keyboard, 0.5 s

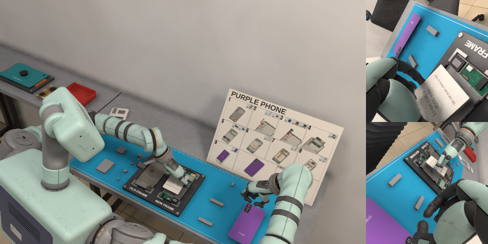R 262 934 693, 0 100 0, -85 0 53, 1, tips 15 29 91, 15 50 92, 6 36 62. L 20 1011 834, 6 98 17, -87 -4 50, 40, tips 13 -3 99, 13 -74 98, 5 -37 53. Base. Camera 1053, 3 66 75, 100 -4 0

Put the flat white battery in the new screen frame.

L> d5 f6 s2 x15
